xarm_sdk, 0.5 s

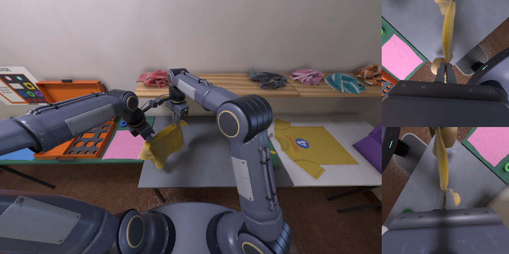R 497 77 313, -11 12 -99, 74 67 0, 4. L 397 185 312, 10 -12 -99, -74 -68 1, 4. Base. Head 0 48. Camera 52 2 772, 67 0 -74, 0 -100 0
right.set_servo_cartesian([497.1, 77.2, 313.3, 179.8, -9.3, 132.4])
right.set_gripper_position(32)
left.set_servo_cartesian([396.9, 185.1, 312.4, 179.7, -9.2, -47.4])
left.set_gripper_position(33)
base.move(0.0, 0.0, 0.0)
head.move(0.1, 47.9)

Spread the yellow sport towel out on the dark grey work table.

right.set_servo_cartesian([495.7, 117.3, 312.6, 179.9, -7.2, 149.8])
right.set_gripper_position(15)
left.set_servo_cartesian([370.1, 192.6, 312.0, 179.2, -6.8, -30.2])
left.set_gripper_position(17)
base.move(0.0, 0.2, 0.0)
head.move(0.3, 47.9)
